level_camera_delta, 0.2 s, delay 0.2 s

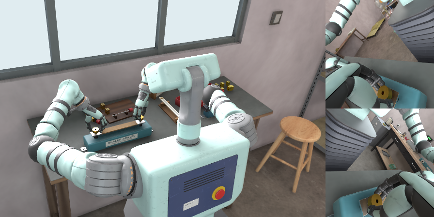R -22 839 1170, 0 100 0, -46 0 -89, 21, tips 13 23 104, 18 56 105, 3 56 105. L -205 844 1063, 0 100 0, -100 0 -5, 28, tips 13 -19 105, 18 -59 106, 3 -59 106. Base. Camera 1787, 5 56 83, 100 -9 0

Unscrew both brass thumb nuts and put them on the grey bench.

R500500500500500500485t501514496i499490497m500495498 L500500500500491500481t500494499i500507499m500505499 B500500500
